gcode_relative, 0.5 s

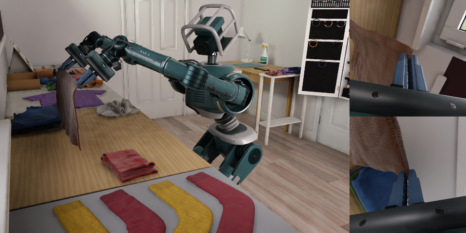R 681 -247 1098, 79 0 -62, 62 0 79, 5. L 677 117 1098, 78 3 -62, 62 0 78, 4. Base. Camera 904 1275 1337, -45 -84 -30, -88 47 1

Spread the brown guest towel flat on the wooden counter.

T1 G91 G1 X-25.0 Y0.7 Z-35.7 A-0.1 B1.2 C-0.2 S6.5
T2 G91 G1 X-25.2 Y0.5 Z-35.8 A-0.3 B1.1 C-0.4 S0.0
